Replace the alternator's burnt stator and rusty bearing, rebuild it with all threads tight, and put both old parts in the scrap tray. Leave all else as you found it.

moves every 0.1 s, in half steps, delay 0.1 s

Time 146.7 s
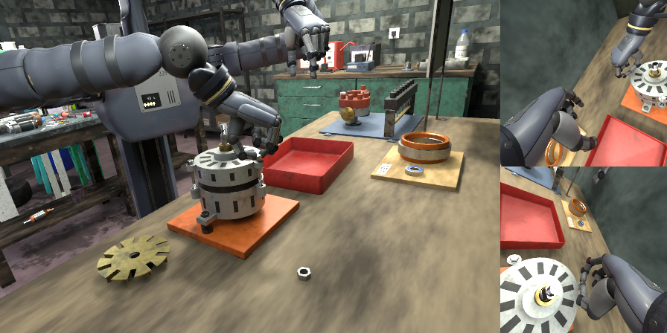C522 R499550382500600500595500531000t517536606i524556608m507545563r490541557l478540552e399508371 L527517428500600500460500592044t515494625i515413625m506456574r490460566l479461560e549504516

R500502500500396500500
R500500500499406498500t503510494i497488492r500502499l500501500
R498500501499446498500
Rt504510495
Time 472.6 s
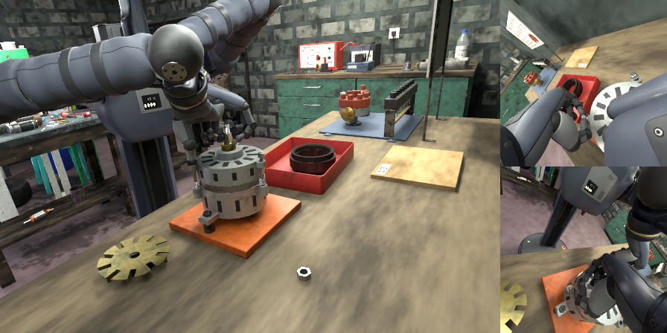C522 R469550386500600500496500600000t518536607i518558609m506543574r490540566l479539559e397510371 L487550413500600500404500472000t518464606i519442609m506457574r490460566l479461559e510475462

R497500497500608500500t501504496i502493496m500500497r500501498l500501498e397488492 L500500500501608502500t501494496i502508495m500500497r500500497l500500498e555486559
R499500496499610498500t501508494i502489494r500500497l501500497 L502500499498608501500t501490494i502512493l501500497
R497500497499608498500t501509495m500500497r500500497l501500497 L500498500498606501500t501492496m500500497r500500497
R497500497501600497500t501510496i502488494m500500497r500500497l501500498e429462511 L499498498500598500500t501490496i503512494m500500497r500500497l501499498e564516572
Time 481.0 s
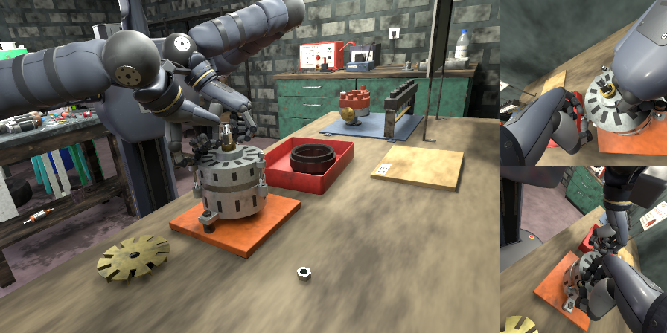C522 R469550386500600500539500592005t517533606i518562607m507544574r490540566l479539560e386510369 L487550413500600500401500516005t517467606i518438608m506457574r490460566l479460559e521483467

R499500503500432500500 L496498501500432500500e449474478
R501498502498474501500 L500498500500474500500
R500500500
hold
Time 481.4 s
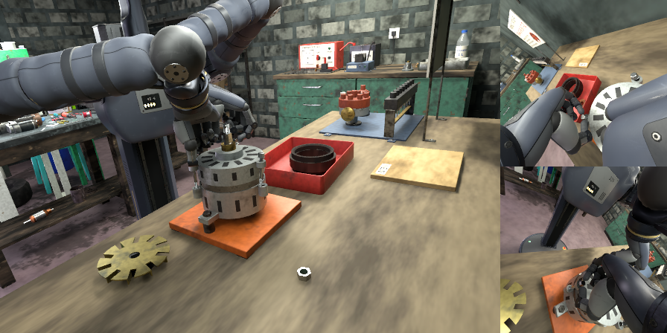C522 R469550386500600501489499599005t517533606i518562607m507544574r490540566l479539560e399509372 L487550413500600500406500465005t517467606i518438608m506457574r490460566l479460559e510476462

Rt500503500i500497500 Lt500497500i500504499
Rt500504500i500496500 Lt500495500i501506499
R500500500500506500500t500504500i500496500 L499500498500506500500i501505500
R499500498500542500500i500498500 L500500500500542500500i499500500
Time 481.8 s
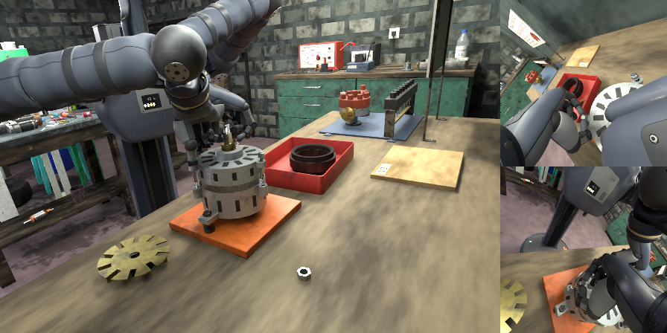C522 R469550386500600500489500599002t517535606i518560608m507544574r490540566l479539560e400509372 L487550413500600501406500465001t517465606i518441608m506457574r490460566l479460559e510476462

R499500496498584501500t500497500i500499500e421498486 L502500499498582501500t500500499i500503498
R497500497500604500500t501501498i501496498m500500499r500500499l500500499 L500500500498604501500t501496496i502508495m500500497r500500497l500500498e549482553
R497500497499608498500t501506496i502492495m500500497r500500497l500500497 L503500501500608500500t501491494i502512493
R499498496499608498500t501510495i502489494l501500497 L503500501500606500500i502511494m500500497r500500497l501500497
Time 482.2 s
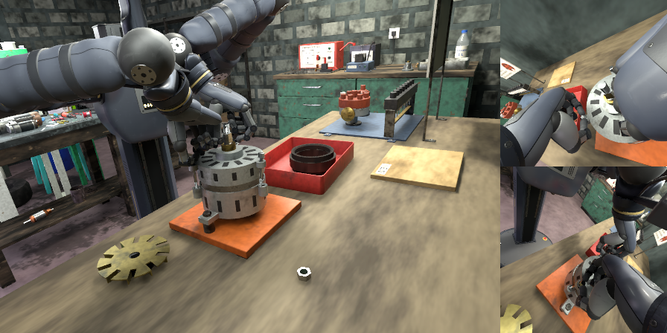C522 R469550386499600500539501592001t518535606i518559608m507544573r490540566l479539559e386508369 L487550412500600500401500517000t518464606i519442608m506456573r490460565l479460559e516474468

R497498499501604497500m500500497r500500497e417470506 L500500500500604500500t501489495i502511494m500500497r500500497e567512574
R498498501501596497500t502510496i502490495m500500497r500500497l501501497e436452512 L502500499500596500500m500500497l501499498
R496498501499588498500t502510495i502490495m500500497 L502500499499586503500m500500497r500500497l500500498
R499498503499574498500m500500497r500500497l500500498 L502500499499574503500m500500497l500500498e544524558
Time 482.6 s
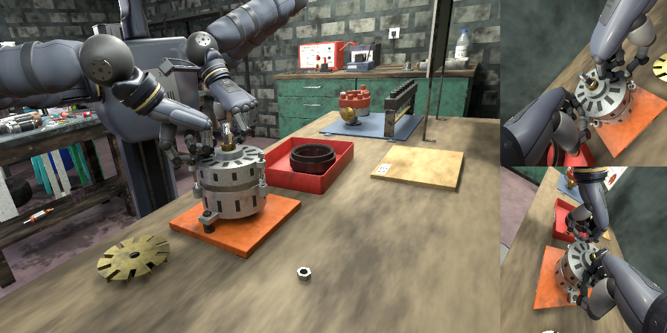C522 R469550385500600500592500538000t517536605i519557607m507544569r490540562l479539556e369502370 L487550412500600501441500581000t517464606i518443608m506456569r490460561l479460556e530476483

R499500504502542499500t503511494m500500497r500501497l500500498 L502500499498542501500m500500497r500499497l500500498
R501500502502514499500
R501500502i502490494m500500497r500501498l500501498 L502500499500502500500m500500497r500499498l500499498
hold
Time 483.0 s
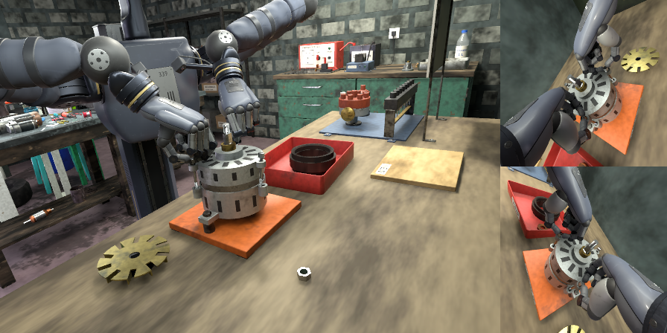C522 R468550385500600501600500504000t516536606i519556608m507544566r490540559l479540553e365497372 L487550412500600500472500596000t517464606i518443608m506456565r490459558l479460553e536479491

hold
R499500504498532501500m500501499r500501499l500501499 L502500499501530502500m500499499r500499499l500499499
R499500504498564501500 L502500499501564502500e522514537
R500500506500576500500e522478503 L502500499498576501500
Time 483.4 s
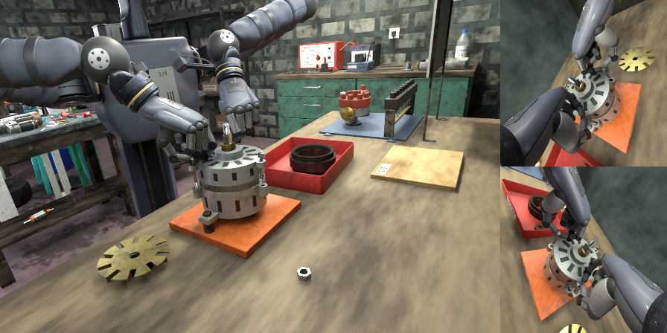C522 R468550385500600500600500495000t517536606i520556608m507544563r490541557l478541552e365496372 L487550412500600501481499598000t517464606i519444608m506456563r490458557l478459552e537480493

R500500506500576500500r499501499 L502500499498574501500
R502500506500574500500 L501500497500574500500
R502500506500574500500 L501500497500574500500e526580497
R502500506500578500500 L501500497499578503500e526614484
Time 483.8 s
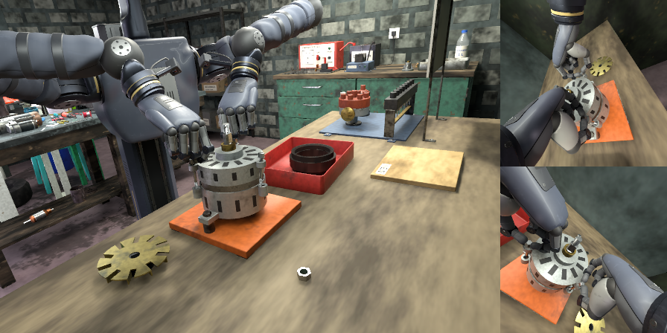C522 R468550385500600500581500442000t516536606i520556608m507545563r490542556l478541551e371492372 L487550412501600501537499593000t517464606i519444608m506455562r490458556l478458551e542486498

R504500505499582503500 L501500497499582503500e511618466
R504500505499590503500e597472516 L501502497501590502500e494604449
R506500504501600502500 L499502498501602502500
R506500504498578501500t505511494r500501499 L499502498501580502500
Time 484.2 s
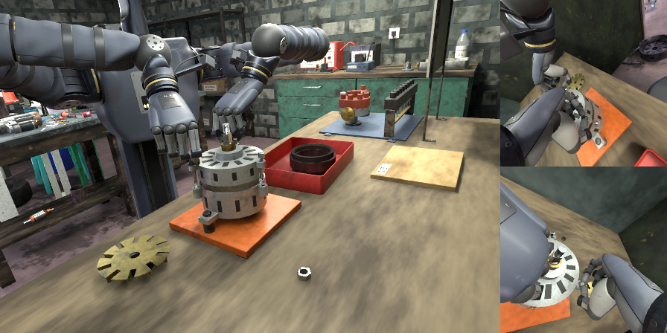C522 R467550385500600500532500405000t516536606i520556608m507545563r490542556l478541551e387486374 L487550412501600500584499555000t518465606i519444608m506455562r490458556l478458551e544509492

R507500502498538501500 L501500497501538502500
hold
hold
R506500500t503508496i500492496 Lt501492496i502507496r500499499
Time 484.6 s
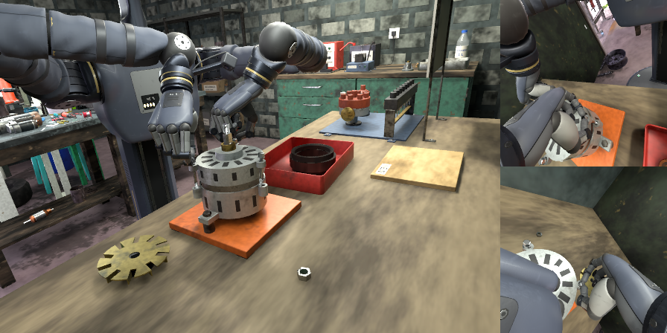C522 R467550386500600500497500400000t516536606i520556608m507545563r490543556l478541551e397486376 L487550411500600500598500521000t518465606i519444608m506455562r490458556l478458551e541514485

R504500501500490500500t501502499i500498499 L502502499500492500500t500498499i500502499r500499500
R504502499500454500500t500499500i501501500e459498492 L503502501500454500500t500501500i500499500r500501500
R504502499500416500500t500497500i501502500 L504502501502414499500t500503500i499498500r500501500
R501500497498406501500t500496500i500504500 L503500501500406500500t500504501i499497500e522456560
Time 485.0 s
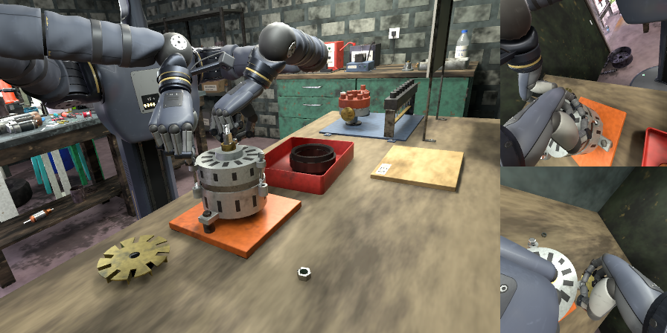C522 R467550386501600500511500401000t516536606i520557608m507545563r490543556l478541551e394485375 L487550411500600500594500535001t518465606i519443608m506455562r490458556l478458551e543513488

R499500498498412501500t500497501 L501500502500412500500t500503500
R499500498500416500500t500499500m500500501r500500501 L501498502500416500500t500501500e505448530
R501500497500418500500i499501499m500499505r500499502l501498503 L501500502500418500500i500499500m500500501r500500501
R501500497500418500500t501500500m500500506r500498506l501498505e441512502 L499498503500418500500m500501504r500501502l500501503e491448499
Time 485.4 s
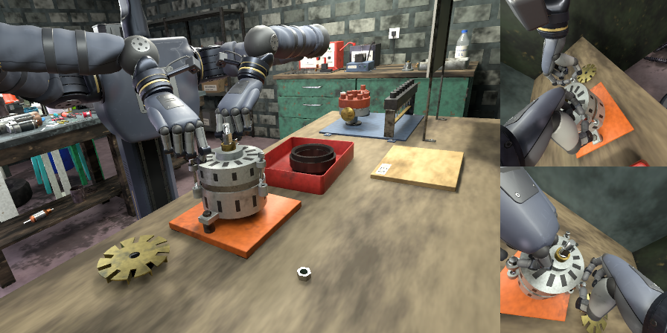C522 R468550386500600500571500430006t516532606i520561608m507545563r490543556l478541551e376490372 L488550412501600501551499586005t518468606i518440608m506455562r490458556l478458551e546503497

R501500497502420499500i499501500m500500506r500499504l500499504 L499500503500420500500i500499500m500501506r500501506
R501498497501422497500i499501500m500500506r500497504 L501500502500422500500m500500506r500501505l501502506e481464471
R501500497499422498500m500499505r500498503l500500502 L500500500500422500500m500500506l500501503
R504500499500422500500i499500500r500499503 L498500501500422500500m500500505r500500502l500500503
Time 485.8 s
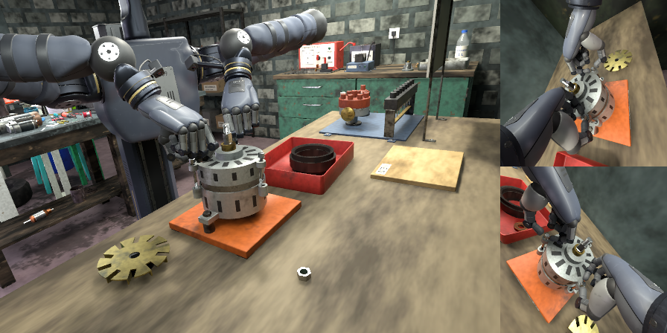C522 R468550385500600500598500483006t517532606i519562608m507544571r490541561l478540556e366494372 L488550412500600501494499600005t518468606i518439608m506456568r491459561l478460555e543494494

R504500499500422500500e515546488 L498500501500422500500m500501503r500500502l500500502e464472441
R502500499500420500500r500500502l501500502 L498500501500418500500m500500502
R500502500500410500500r500501502 L498500501500410500500r500500502
R501500502500400500500 L498500501502400499500r500500502l501500501e440486422
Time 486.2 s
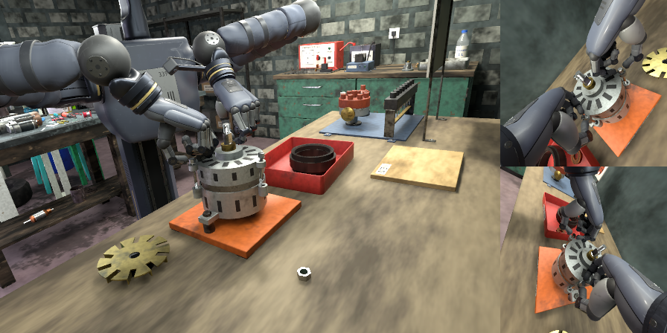C522 R468550385500600500592500540006t517532606i518562608m507543574r490539564l478539558e369503370 L487550413500600500439500579005t518468606i518439608m506457573r491460564l478460558e535488482

R503500503500394500500l500500501 L498500501502394499500e432484424
R503500503500392500500 L496500501502392499500m500500501l500501501e420458437
R501500504500392500500 L494502502503392501500e414442450
R499500504498398501500t500504500i500496500 L494498502500400500500t499496500i500505500e415440465
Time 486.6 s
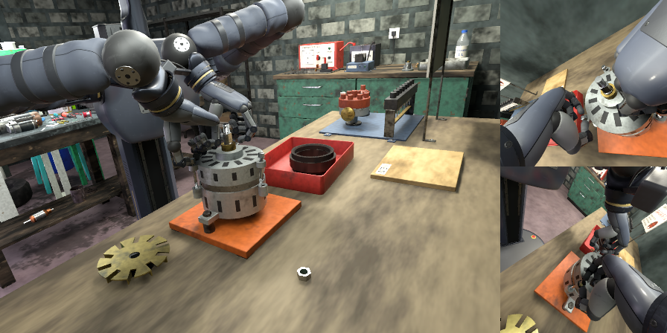C522 R469550385500600500537500593006t517532606i518562608m507543574r490540566l479539559e386508369 L487550413500600500401500513005t518468606i518439608m506457574r491460566l479461559e521483467

R501500504498436501500t500505500i500495500 L498498501500438500500t499495500
R501500502498486501500i500495500 L500498500500486500500i501505500e484488497
R499500498498544501500i500499500 L503500501500542500500t500498500i500500499
R499500496498586501500t500499499i500498498e419496487 L500500500500586500500t501501499i501503498
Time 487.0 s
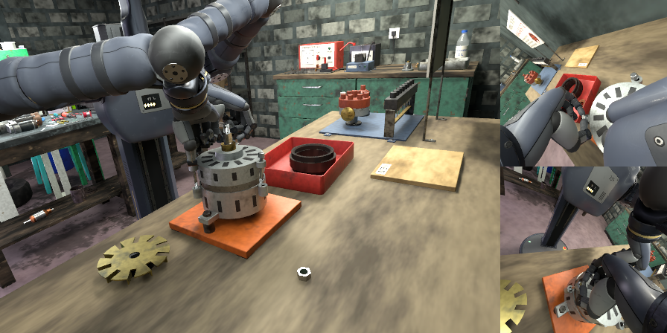C522 R469550386500600500491500600000t517536606i518558608m507543574r490540566l478539559e398509371 L487550413500600500405500468000t517464607i518442609m506457574r491460566l478461560e510475462

R497500497500604500500t501503497i501493496m500500498r500500498l500500498 L500500500500604500500t501496496i501507496m500500497r499500498l501499498
R499500496500610500500t501507495i502489494m500500497r500500497l501500497e399486496 L503500501501608502500t501492495i502512494r500500497e559490564
R499500496499608498500t501509496i502489494m500500497r500500497 L502500499501608502500t501491495i502512493m500500497r500500497l501499497
R497500497499604498500t501509496i502488494m500500497r500500497l501501498e418466508 L499500498498604501500t501490495i502512494m500500497r500500497
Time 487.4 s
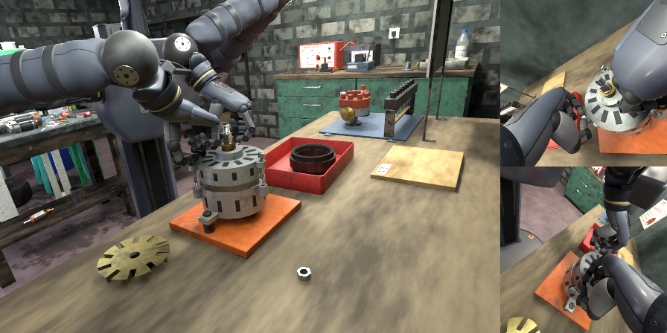C522 R469550386499600500559501581000t518536605i518558608m507543572r490540564l479539558e380507369 L487550413500600501407499537000t518464605i518443608m506457572r490460564l479460558e519472473

R497500497499596498500m500500497r500500497l501500498 L500500500498594501500t501489495m500500497r500500497l500500498
R497500499499586498500m500500497r500500497l500500498e458456513 L500500500498584501500m500500497r500500497l500500498e553522566
R497500499501578497500m500500497r500500497l500500498 L499500498500580500500i502512493m500500497r500500497l500500498
R497500499502576499500m500500497l500500498 L497500499501578502500e537522555
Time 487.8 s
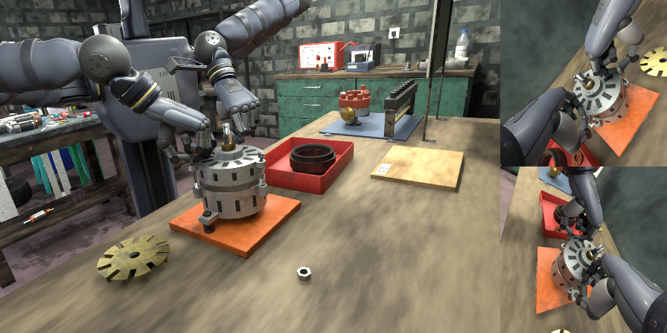C522 R468550385500600500598501522000t518537605i518557608m507544568r490540561l479540555e367499371 L488550412500600501455500589000t518464606i519443609m506457568r490460560l479460555e532476487

R498500501500578500500m500500497r500501497l500501498e508456510 L499500498499576503500m500500497r500499497l500499498e528518547
R498500501500578500500 L500500500499576503500
R498500501500574500500i503489493m500501498l500501498e534466505 L500500500498574501500
R498500501500572500500 L499500498498570501500m500499498r499499499l500499498
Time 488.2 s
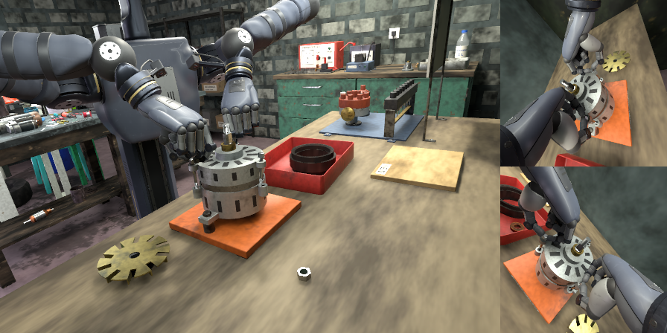C522 R468550385500600500594500465000t518536605i518557608m507544565r490541558l478541552e367491373 L488550412500600501511499599000t518464606i518443609m507457565r490459557l478459553e539481497

R499502503500572500500m500501498r500501499l500501499 L497500499500572500500e529582498
R501502504500576500500 L497500499500578500500e529614485
R501502504502582499500e581470511 L499502498501582502500m500499499r500499499e513616470
R501502502503590501500t504510495r499502499 L499502498501590502500e494600449
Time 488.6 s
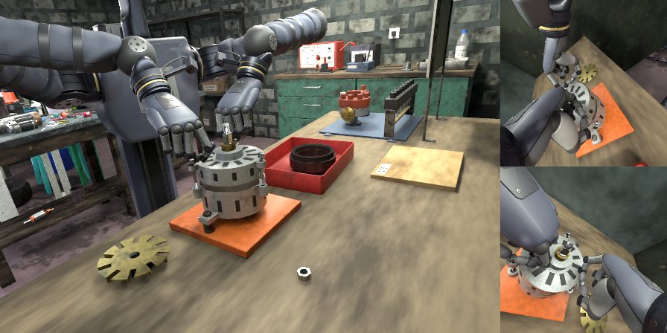C522 R467550385500600500562499421000t516536605i527554607m507545563r490542556l478542551e378485374 L487550412500600500562499578000t517464606i518444609m507456563r490458556l478458551e544497497

R501502502501600502500r499501500e601480521 L497502499500600500500
R501502502501580502500t502505498i495496497 L498502501498578501500t501495498i501506497e478536444
Rt499500500i499499500r501499500 L500502500500536500500t500501500i500501500m500501500
R500502500501480502500t500499500i502502500r501499500 L502502499499480498500t500502500i500498500
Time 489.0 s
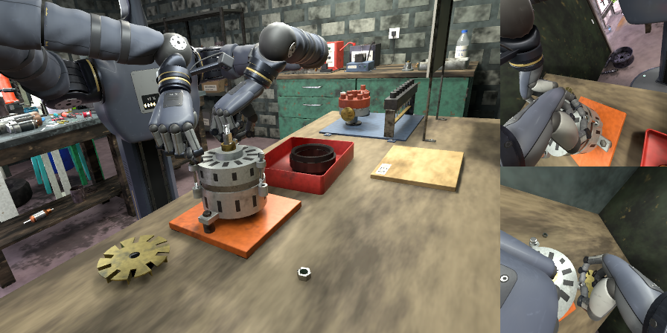C522 R467550386501600500501499400000t515536606i525554607m507545562r490543556l478542551e396480378 L487550411499600500597501525000t517464606i518444609m507455562r490457556l478458551e542512486

R499502498501430502500t500497501i503502500 L502502499499428498500t500503500i500497499
R499502498501408502500t500496501i503504500e412516481 L503500501500406500500t500504500i500496499e527458563
R500502500502408499500i501504500m500500501r500500501l500499501 L501498502500410500500t500502500i499497500
R500500500502414499500t501499500i496505501m500499506r500499504l500498504 L501498502500416500500i499498500m500500501r500501501l500500501e507446538
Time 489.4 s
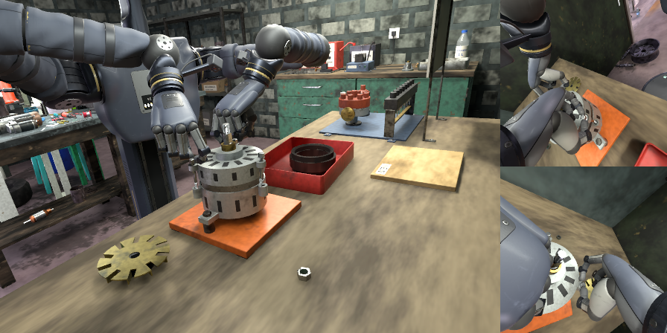C522 R468550386499600499539500408003t515533606i527557607m507545562r491542556l478542551e386483376 L487550412500600501579500561004t517467606i518440608m507456562r490457556l478458551e545509493

R499500498500416500500t502501500i494504501m499500507l500499503 L501500502500418500500m500501506r500502504l500501501
R502500499500418500500i493502501m499500506r499499507l501499505e436516500 L501500502500418500500i500499500r500503505l501502505e492446503
R502498499502420499500i496501500m500500506l501499504 L499500503500420500500m500500506r500501506l500501503
R502498499501422497500i497500500m500499505r500500504l501499504 L501498502500422500500m500500506l501501505e483460476
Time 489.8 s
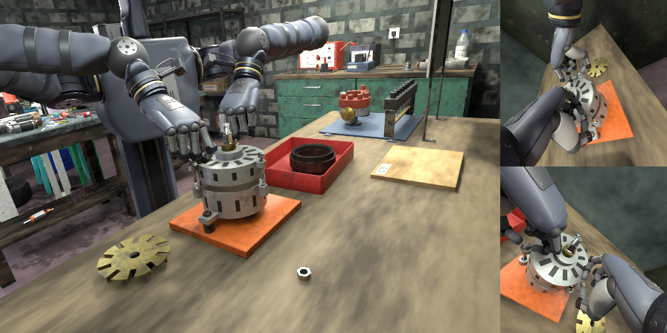C522 R468551385499600499586501449006t517532607i522562608m506544569r490540561l478540555e371488374 L488550412500600501529499596005t517468606i518438608m507457567r490460559l478459553e545497498

R501500497501424497500r500500502l500500502 L500498500500422500500r500500502l501501504
R503500497502424499500i498500500l500500502 L499500498500422500500r500500502l501501504
R504500499500422500500l500500501e507564485 L498502501500422500500m500500502r500500502l500500502e464472443
R502500499499420498500 L499500503500420500500r500500502l500500501
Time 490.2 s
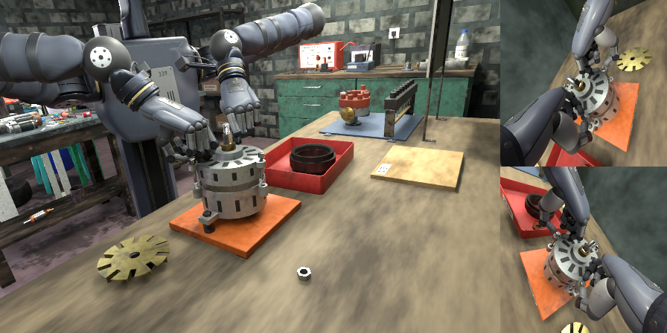C522 R468550385499600500600500505005t517533606i518562608m506543574r490540566l479539559e366494373 L487550412500600500471499596006t517468606i518438608m507457573r490460564l479461558e540490490

R500502500500412500500 L498500501502412499500r500500502
R501500502500402500500 L498498501502402499500e439480420
R503500503500396500500 L498500501502396499500
R503500503500394500500 L496502501502394499500e430484430
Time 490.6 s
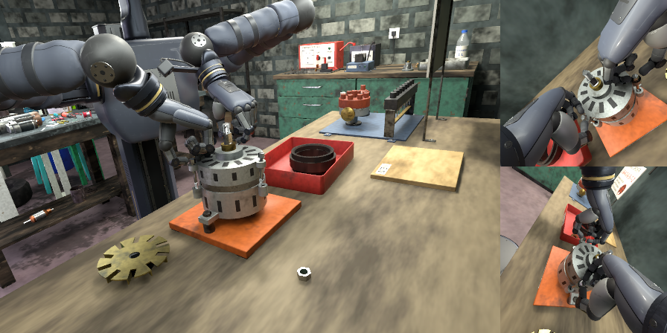C522 R468550385500600500576500565005t517533607i518562608m506543574r490540566l479539559e374505370 L487550413500600500419500558006t517468606i518438608m507457574r490460566l479461559e530485476

R503500503500392500500 L494502502503392501500e418456444
R501500504500390500500i500499500 L496500501502390499500i500501499e416448456
R499500504498418501500t501505500i501494500 L496498501500420500500t500495500i500506499e440470470
L498498501500466500500
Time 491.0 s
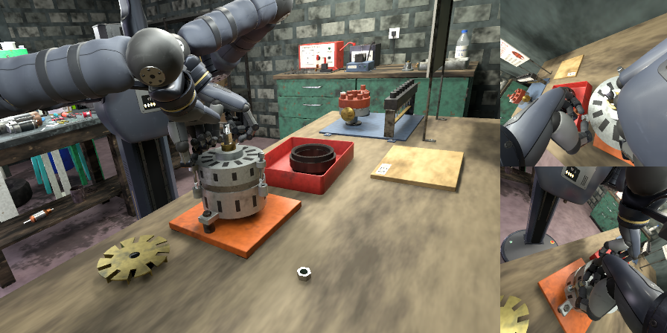C522 R469550386500600501505499600005t517533607i518562608m506543574r490540566l479539559e395508371 L487550413500600501402500481005t517468606i518438608m507457574r490460566l479461559e513478463

R500500500498522501500i500494500 L503500501500520500500i500505500
R499500496498572501500t500498499i500498498 L502500499500572500500t500502500i500501500
R499500496498600501500t500502497i501494496m500500499r500500499l500500499e408496486 L502500499500600500500t501498498i501503498m500500499r500500499l500500499e545484548
R499500496500608500500t501507495i502490493m500500497r500500497l501500497 L502500499501608502500t501493496i502508495m500500497r500500497l500500497
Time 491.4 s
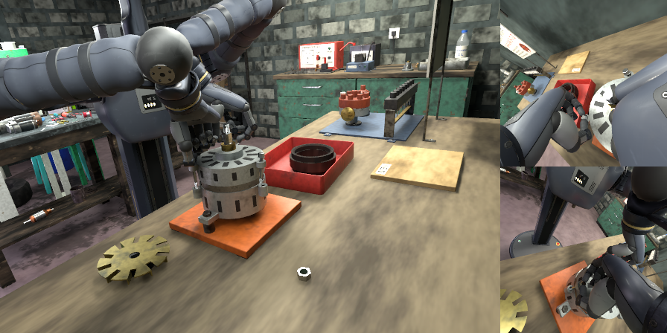C522 R469550386500600500514500599001t518535607i518559609m506543574r490540566l479539559e392509370 L487550413500600500400500490000t517465606i518442608m507457574r490460566l479461559e513476464

R498500494499608498500t501510495i502488493e402480499 L502500499501608502500t501490495i502511494l501500497e562498567
R498500494499608498500m500500497r500500497l501501497 L502500499498606501500m500500497r500500497
R497498497501600497500i502488494m500500497r500500497e428458511 L500498500498598501500t501490495i502511494m500500497r500500497l501499498
R497498499501588497500t502509496m500500497l500500498 L500498500500586500500m500500497r500500497l500500498
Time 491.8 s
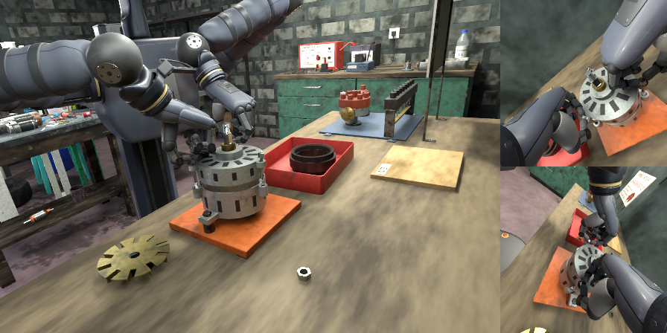C522 R469550385499600499581501559000t517536605i518557608m506543571r490540563l479540556e373505370 L487550413500600501424499565000t517464606i518443608m507457571r490460563l479461556e527475479

R497500499499582498500m500500497r500500497l500500498 L500500500500578500500m500500497r500500497l500500498e545522560
R496500499499578498500m500500497l500500498 L499500498498576501500m500500497r500500497l500500498
R496500501500576500500m500500497r500501497l500501498 L499500498499578503500e529516551
R496500501500578500500e516454509 L499500498501578502500t502490494m500500497r500499498l500499498
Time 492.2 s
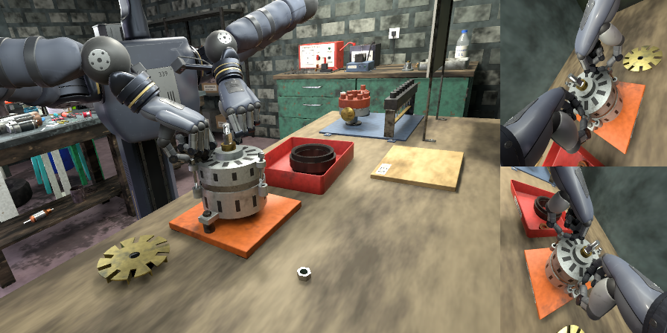C522 R468550385500600500600500499000t518536606i518556608m506544567r490540559l479540554e365496372 L488550412501600500477500597000t517464606i518443608m507457567r490460559l479460554e537481492

R496500501500576500500m500501497l500501498 L499500498500574500500
R499500503500574500500r500501499 L499500498500572500500
R499500503500574500500e553472504 L497500499500572500500m500499498r500499499l500499499e525568504
R499500503500576500500 L497500499498576501500e526604490
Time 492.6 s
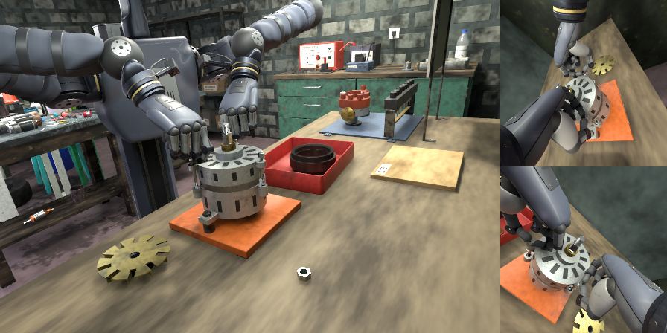C522 R468550385500600500584500445000t517536606i519556608m506544563r490541557l478541551e371488373 L487550412500600501533499594000t517464606i518443608m507457564r490460558l479459552e541486498

R499500504500580500500r499501499 L498500501498582501500e516616475
R501500504502588499500 L500500500500588500500m500499500r499499499e498606454
R501500504502598499500 L497500499500598500500
R501500504500588500500e588484521 L498500501500590500500
